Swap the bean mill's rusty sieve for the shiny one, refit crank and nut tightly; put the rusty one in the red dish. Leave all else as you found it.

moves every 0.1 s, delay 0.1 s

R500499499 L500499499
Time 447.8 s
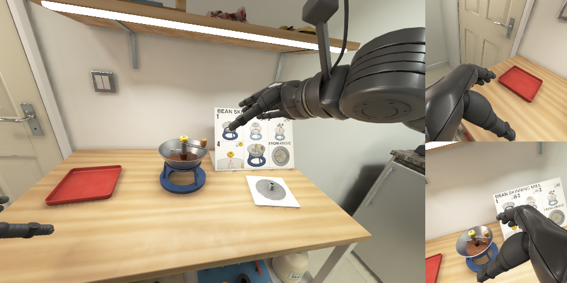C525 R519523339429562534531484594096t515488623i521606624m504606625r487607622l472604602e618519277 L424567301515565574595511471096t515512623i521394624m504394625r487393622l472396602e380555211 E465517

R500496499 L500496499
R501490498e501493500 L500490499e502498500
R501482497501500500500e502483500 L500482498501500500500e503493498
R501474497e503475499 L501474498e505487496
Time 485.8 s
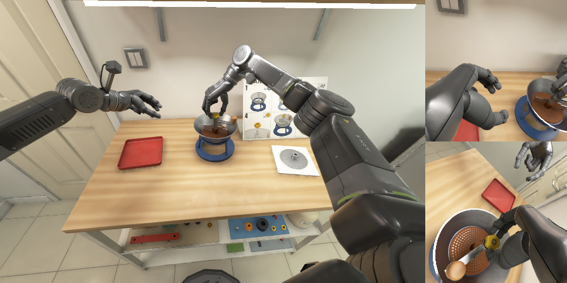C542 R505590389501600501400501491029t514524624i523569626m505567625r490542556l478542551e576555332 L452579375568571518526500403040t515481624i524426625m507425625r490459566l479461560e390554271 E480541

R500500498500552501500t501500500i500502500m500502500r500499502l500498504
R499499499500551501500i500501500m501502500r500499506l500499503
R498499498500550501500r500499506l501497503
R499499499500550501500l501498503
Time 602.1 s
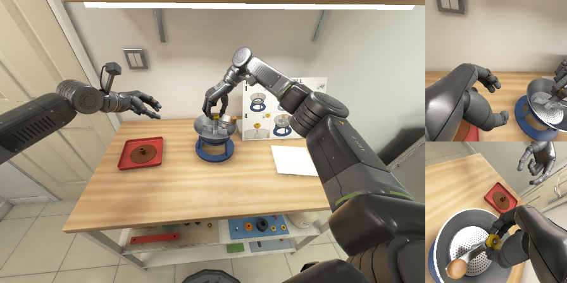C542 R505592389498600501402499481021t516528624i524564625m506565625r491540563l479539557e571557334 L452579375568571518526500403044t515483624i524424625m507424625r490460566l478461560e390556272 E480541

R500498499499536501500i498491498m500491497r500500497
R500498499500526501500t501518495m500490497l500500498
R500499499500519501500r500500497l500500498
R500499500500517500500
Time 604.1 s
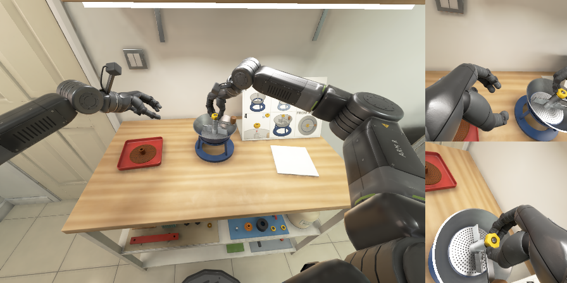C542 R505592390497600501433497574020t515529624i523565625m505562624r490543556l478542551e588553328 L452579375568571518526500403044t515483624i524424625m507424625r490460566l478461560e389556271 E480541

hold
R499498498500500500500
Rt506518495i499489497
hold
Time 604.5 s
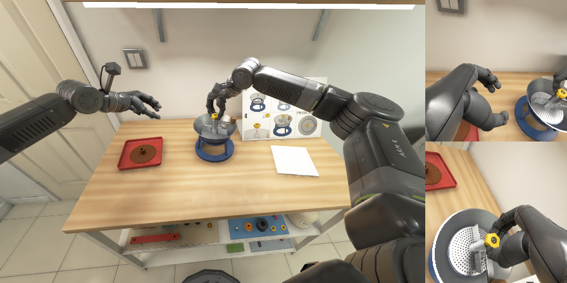C542 R505592390497600501433497575020t515529624i523565625m506562624r490543556l478542551e588553328 L452579375568571518526500403044t515483624i524424625m507424625r490460566l478461560e389556271 E480541

hold
R499499498
hold
hold
hold
R499499499
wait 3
Rt505517495
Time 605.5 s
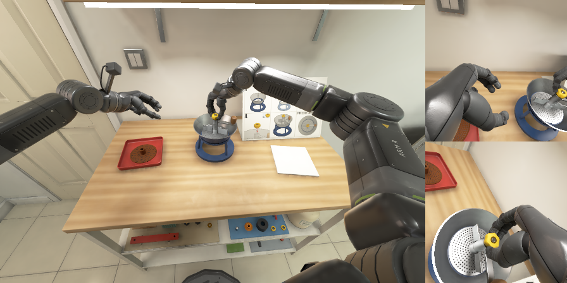C542 R506592390497600501433497574022t515527624i524566626m506563624r490543556l478542551e588553328 L452579375568571518526500403044t515483624i524424625m507424625r490460566l478461560e390556272 E480541

Rt502508498i499495499m500497499
Rt500499500i500501500m500501500
hold
R500499498t500499500i500502500m500502500
Rt501498500i500502500m500502500
Rt501497500i500503500m500504500
Rt500497500i500503500m500504500
Rt500498500
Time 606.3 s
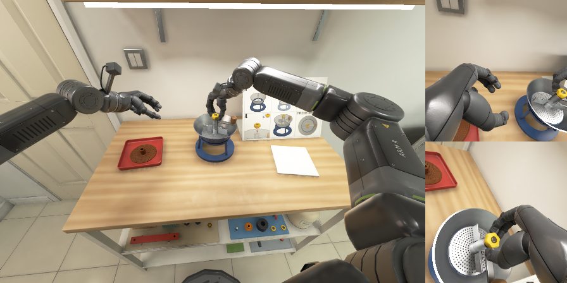C542 R506592390497600501433497574029t516524624i524569626m506567624r490543556l478542551e588553328 L452579375568571518526500403044t515483624i524424625m507424625r490460566l478461560e390556272 E480541

Rm500502500r500499502l500500502
Rt499499500m500502501r500498506l501498505
R498498498500499500500r500499505l501497506
R495498496500497500500r500499503l500499503
R494498495m501501500r500498503l500500502
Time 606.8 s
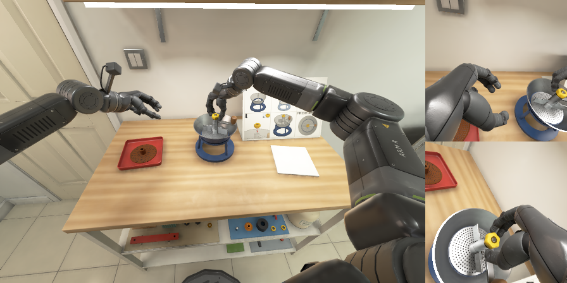C542 R505592390497600501433497574032t515523624i524570626m506570625r490541561l479540556e588553328 L452579375568571518526500403044t515483624i524424625m507424625r490460566l478461560e390556272 E480541

R496499496r500498503l500500502
Rr500499503
hold
Rr500501501l500500501
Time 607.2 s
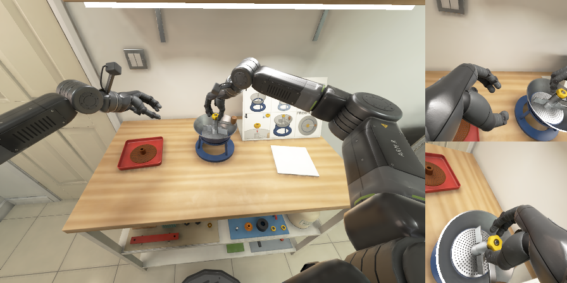C542 R504592389497600501431497573033t515523624i524570626m507571625r490540565l478540558e588553328 L452579375568571518526500403044t515483624i524424625m507424625r490460566l478461560e390556272 E480541

Rr500501501
Rr500501501
R499498498l500499501
hold
Rl501499501
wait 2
Rt500503500i500496500m500497500
Rt500504500i500494500m500495500
Rt500504500i500494500
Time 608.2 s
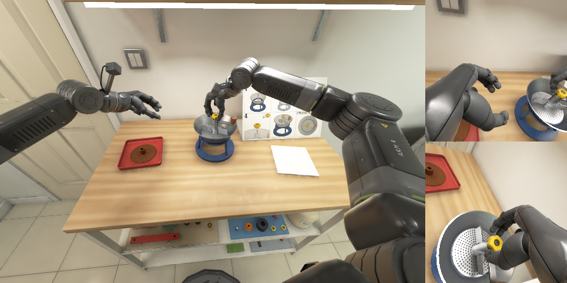C542 R504592389497600501431497573030t515524624i524568626m507569625r490540566l479539560e588553328 L452579375568571518526500403044t515483624i524424625m507424625r490460566l478461560e390556272 E480541

Rt500499500i499494500m500495500
Ri499494500m499500500
Ri500494500
Rt500506499i500496499m500496499l500500499
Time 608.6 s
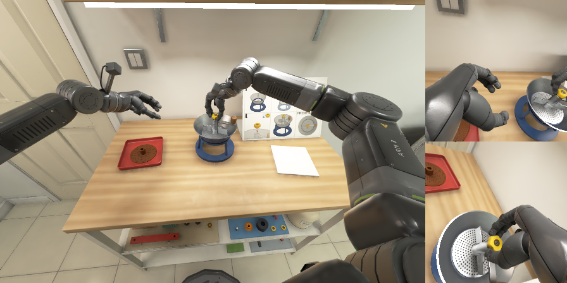C542 R504592389497600501431497573026t515524624i524562626m506567626r490540566l479539560e588553328 L452579375568571518526500403044t515483624i524424625m507424625r490460566l478461560e390556272 E480541

Rt501517496i499493497m500491497r500500498l500500498
Rt501517496i498493497m500491497r500500497l501500497
Rt502518495i498492497m499490496
R500498499500501500500t502520494i498492497m499488496r500500497l501500497
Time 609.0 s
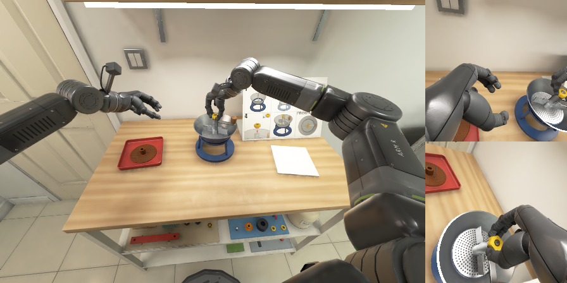C542 R504592389497600501431497573021t515527624i524559625m506566625r490540563l479539558e588553328 L452579375568571518526500403044t515483624i524424625m507424625r490460566l478461560e390556272 E480541

R500498499500506500500t503523493i498490496m499487495r500500497
R500498500500512500500t503525492i498489496m500486494l500500497
R500498500500515500500t504527491m500485494r500500497
R501498501500516500500t504528490i498489496m500483493l500500498
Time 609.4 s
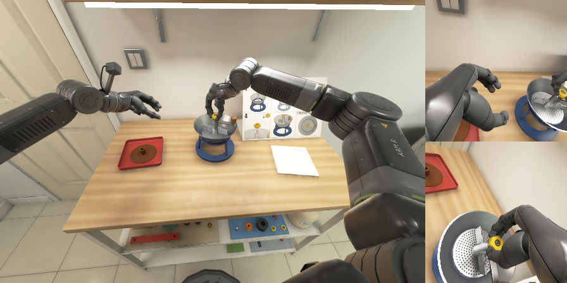C542 R504592389497600501438498579019t514527624i523557624m506566625r491540560l479539554e587553329 L452579375568571518526500403044t515483624i524424625m507424625r490460566l478461560e390556272 E480541

R501498501500516500500r499501497l500501498
R503498501500517500500t500523491m498481492
R503498501500517500500
R503498501500517500500r500501499l500501499
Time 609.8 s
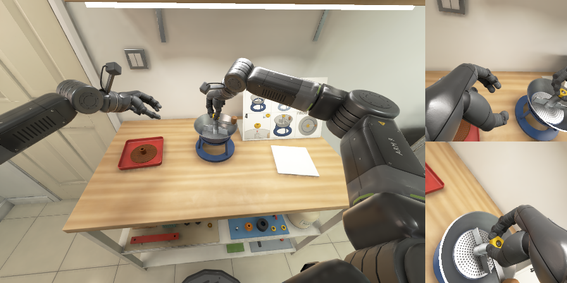C542 R503592389497600501456498590011t516533623i522552623m506565625r490541557l479540552e586552329 L452579375569570518526500403044t515483624i524424625m507424625r490460566l478461560e390556272 E480541

R503499501500517500500t502523491i500497499m499480491
R504499501500515500500i501500501m500479491r500501499l500501499e492495503
R504499501500510499500t503522492i500497499m500480491r500501499l500501499e494495502
hold
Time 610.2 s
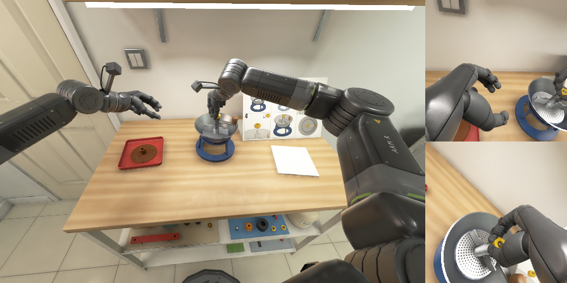C542 R503591389497600502474498596010t514533623i522549622m507566626r490542556l478541551e583550330 L452579375569570518526500403044t515483624i524424625m507424625r490460566l478461560e390556272 E480541

hold
R501499499500500500500
Rt504523491i499500500m497479490r500501500
hold
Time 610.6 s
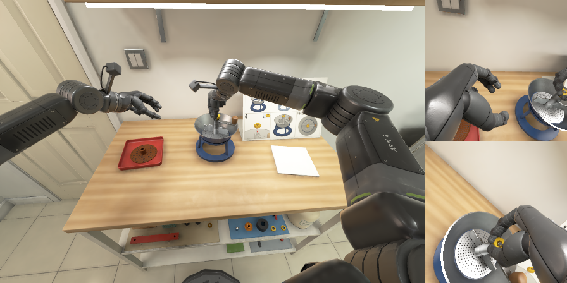C542 R503592389497600502475498597008t514533623i522546621m508566626r490542556l478542551e583550331 L452579375569570518526500403044t515483624i524424625m507424625r490460566l478461560e390556272 E480541

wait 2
Rt504519493i500499499m499482492
Rt502508498i500499500m500492498
Rt500499500i500501500m501500500
Ri500502501m500501500
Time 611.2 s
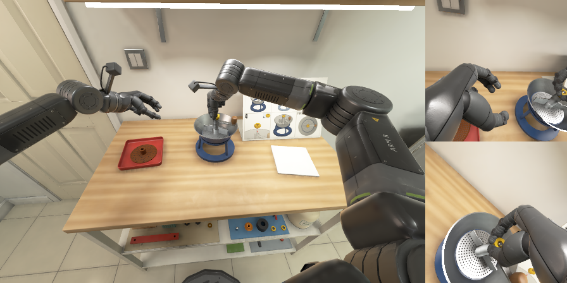C542 R502591389497600502474498597010t514532623i521546621m507567627r490543556l478542551e583550330 L452579375569570518526500403044t515483624i524424625m507424625r490460566l478461560e390556272 E480541

Rt499498499i500503500m499501499
Rt499498500i500503501m499501500
Rt499496500i500507501m499503499
Rt500490501i501523504m500508499r500500503l500499501
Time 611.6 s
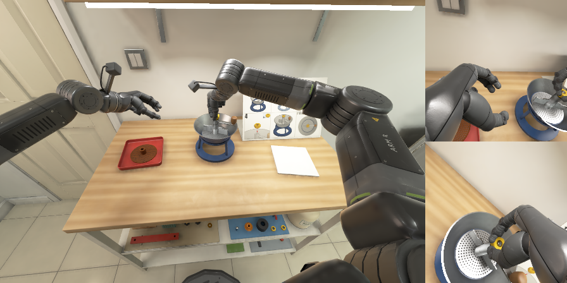C542 R502591389497600502475498597015t514529623i521548621m506570626r490543556l478542551e583550331 L452579375569570519526500403044t515483624i524424625m507424625r490460566l478461560e390556272 E480541

Rt501491501i502530504m500509498r500499504l501498505
Ri503534505m500505500r500498507l500499504
Ri503529502m500499500l501499506
Ri501502500m500495500r499500503
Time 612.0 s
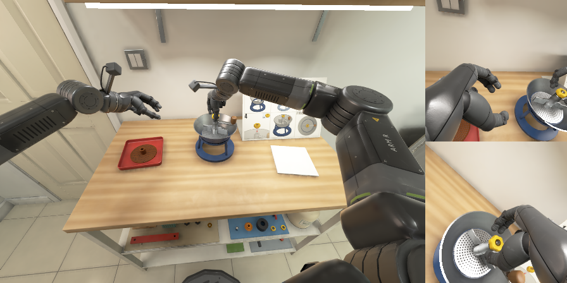C542 R503592389497600502475498597045t514521624i524582625m506577625r490541563l478540556e582550330 L452579375568571518526500403044t515483624i524424625m507424625r490460566l478461560e390556272 E480541

Ri500492500r500500502l501499504
Ri500489501r500500502l500500502
hold
Rr500499501
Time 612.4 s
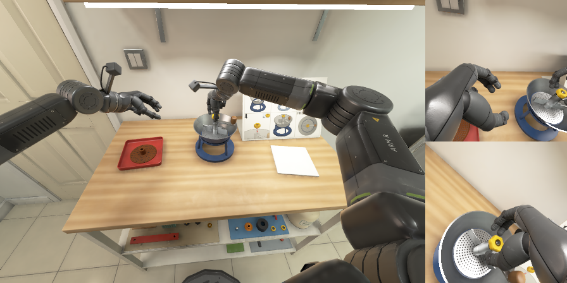C542 R503591389497600502475498597039t514520624i524574626m506573625r490541565l479539559e583550330 L452579375568571518526500403044t515483624i524424625m507424625r490460566l478461560e390556272 E480541

Rr500499501
hold
R501498499t501495500i500505499m500505500
R502495500500501500500t501489500i500510499m500511500
R503489500500502500500i500510500
R502482499
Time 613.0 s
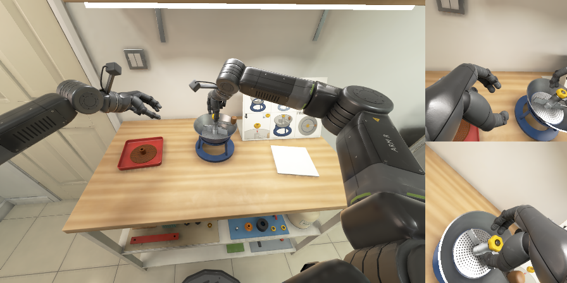C542 R504591389497600501476498597052t515513624i524580625m506581625r490540566l479539559e583550330 L452579375568571518526500403044t515483624i524424625m507424625r490460566l478461560e390556272 E480541

R503476497500502502500
R506473494499503506500
R512472490499504510500
R519476485499506513500
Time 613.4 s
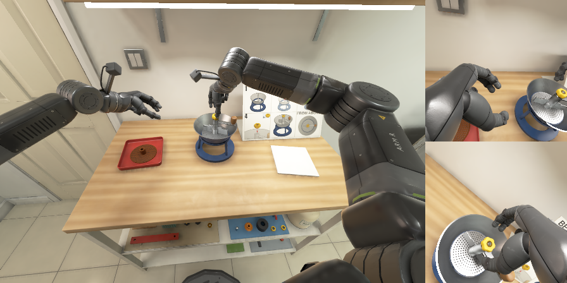C542 R505582388492600501479498598060t515509624i524584625m506584625r490540566l479539559e586548329 L452579375568570518526500403044t515483624i524424625m507424625r490460566l478461560e390556272 E480541

R525481480499508515500
R530488476498509517500
R534494473498509517500e547508469
R537498471498509518500
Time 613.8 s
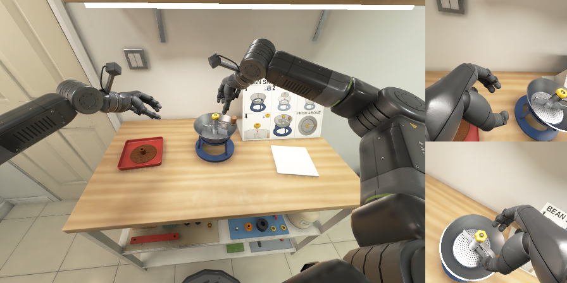C542 R514576381472596501491496599060t515509624i524584625m506584625r490540566l479539559e602550320 L452579375568571518526500403044t515483624i524424625m507424625r490460566l478461560e390556272 E480541

R537501470498508518500
R539506469498508519500
R537508470498508517500
R533508473499507515500
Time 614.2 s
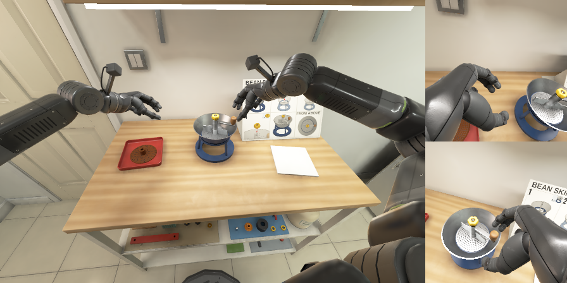C542 R528577370450586504503497600060t515509624i524584625m506584625r490540566l479539559e620555301 L452580375568571518526500403044t515483624i524424625m507424625r490460566l478461560e390556272 E480541

R526507477499505513500
R517505484499504509500
R510503490499502506500
hold
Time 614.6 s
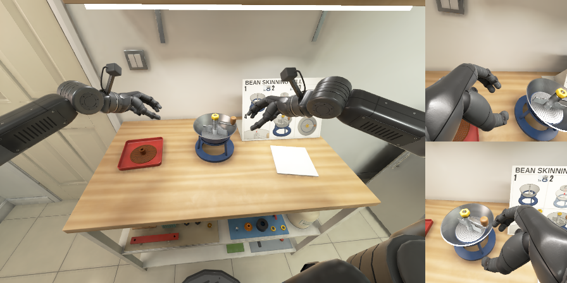C542 R537579363437578507510500599060t515509624i524584625m506584625r490540566l479539559e628556288 L451579375568571518526500403044t515483624i524424625m507424625r490460566l478461560e389556272 E480541

R501500498
hold
hold
hold
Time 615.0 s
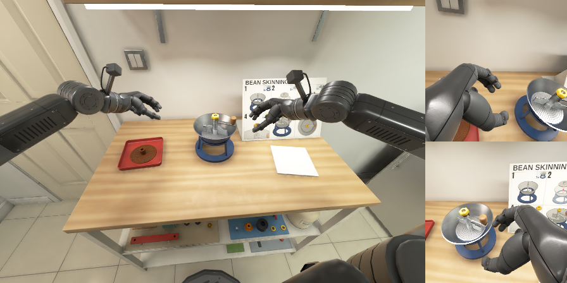C542 R538580362436577506510500599060t515509624i524584625m506584625r490540566l479539559e629556287 L451580375568571518526500403044t515483624i524424625m507424625r490460566l478461560e390556272 E480541

hold
hold
hold
hold
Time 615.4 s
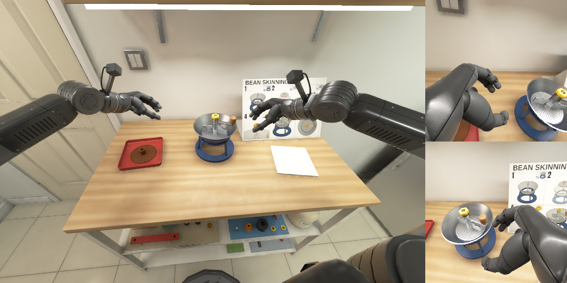C542 R538580362436577506510500599060t515509624i524584625m506584625r490540566l479539559e628556287 L451580375568571518526500403044t515483624i524424625m507424625r490460566l478461560e390556272 E480541

hold
hold
hold
hold
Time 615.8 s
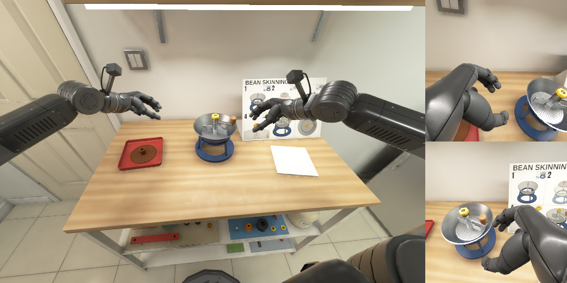C542 R538580362436577506510500599060t515509624i524584625m506584625r490540566l479539559e628556287 L451580375568571518526500403044t515483624i524424625m507424625r490460566l478461560e390556272 E480541

done
